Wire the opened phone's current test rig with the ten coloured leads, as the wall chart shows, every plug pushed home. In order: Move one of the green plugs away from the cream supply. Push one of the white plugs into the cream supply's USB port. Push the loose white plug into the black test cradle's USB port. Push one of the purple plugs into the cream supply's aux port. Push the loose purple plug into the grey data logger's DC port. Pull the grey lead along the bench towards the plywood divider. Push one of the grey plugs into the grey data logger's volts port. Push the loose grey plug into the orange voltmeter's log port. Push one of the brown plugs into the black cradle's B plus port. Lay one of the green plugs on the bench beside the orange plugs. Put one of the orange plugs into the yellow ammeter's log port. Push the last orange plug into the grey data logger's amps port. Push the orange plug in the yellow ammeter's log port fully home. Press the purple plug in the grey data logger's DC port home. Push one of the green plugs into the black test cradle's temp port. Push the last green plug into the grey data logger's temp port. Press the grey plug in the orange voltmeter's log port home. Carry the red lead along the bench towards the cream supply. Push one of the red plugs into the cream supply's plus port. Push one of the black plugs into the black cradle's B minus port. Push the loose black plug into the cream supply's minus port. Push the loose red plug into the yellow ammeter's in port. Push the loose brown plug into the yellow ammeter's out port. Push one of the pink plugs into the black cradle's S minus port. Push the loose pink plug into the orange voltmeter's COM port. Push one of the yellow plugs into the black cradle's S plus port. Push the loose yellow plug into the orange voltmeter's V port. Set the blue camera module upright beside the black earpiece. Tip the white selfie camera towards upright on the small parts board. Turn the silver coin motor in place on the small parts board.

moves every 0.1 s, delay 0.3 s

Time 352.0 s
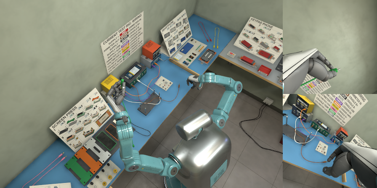C558 R600814460497600498441500581011t515528624i515565625m507544574e678804448 L479685376541466585590500457001t516466624i516444625m507455562e489773310

hold
hold
hold
hold
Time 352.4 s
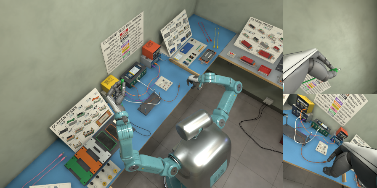C558 R600814460497600498441500581011t515528624i515565625m507544574e678804448 L479685376541466585590500457001t516466624i516444625m507455562e489773310

hold
hold
hold
hold
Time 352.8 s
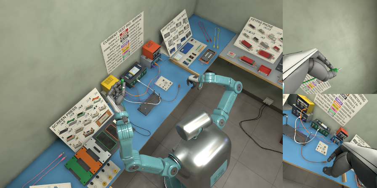C558 R600814460497600498441500581011t515528624i515565625m507544574e678804448 L479685376541466585590500457001t516466624i516444625m507455562e489773310

hold
hold
hold
hold
